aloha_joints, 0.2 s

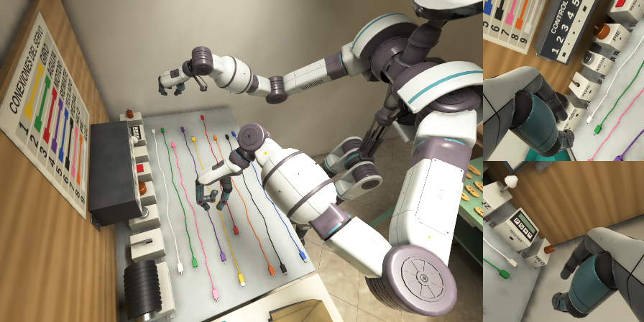R joints 53 16 -25 86 2 -78 -4, 877 -215 234, 20 -44 -87, 96 28 8, 15, tips 22 32 153, 23 82 154, 9 54 93. L joints 69 60 -68 118 28 -95 50, 641 365 239, -5 48 -88, -99 -12 0, 9, tips 22 -36 152, 24 -76 153, 9 -54 91. Torso joints 554. Base. Camera 647 699 869, -12 -64 -76, -99 2 14
[1.211, 1.041, -1.194, 2.060, 0.495, -1.650, 0.865, 0.07, 0.022, -0.036, 0.152, 0.024, -0.076, 0.153, 0.009, -0.054, 0.091, 0.921, 0.272, -0.428, 1.499, 0.037, -1.365, -0.077, 0.13, 0.022, 0.032, 0.153, 0.023, 0.082, 0.154, 0.009, 0.054, 0.093, 0.554, 0.000, 0.000, 0.000]

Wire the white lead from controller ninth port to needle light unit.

[1.177, 1.027, -1.229, 2.004, 0.410, -1.624, 0.857, 0.14, 0.022, -0.032, 0.153, 0.023, -0.084, 0.155, 0.009, -0.054, 0.093, 0.905, 0.268, -0.472, 1.449, -0.005, -1.280, -0.092, 0.09, 0.022, 0.039, 0.152, 0.023, 0.079, 0.154, 0.009, 0.054, 0.092, 0.554, 0.000, 0.000, 0.000]
